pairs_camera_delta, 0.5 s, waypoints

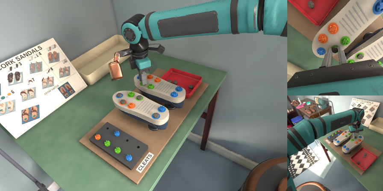R -3 -66 794, 10 73 67, 35 61 -71, 19. Camera 610, -10 -73 -67

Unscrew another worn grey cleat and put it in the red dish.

position x=+8 y=-31 z=-12 rotation rx=+0.4 ry=+2.7 rz=+2.3 grip=-19
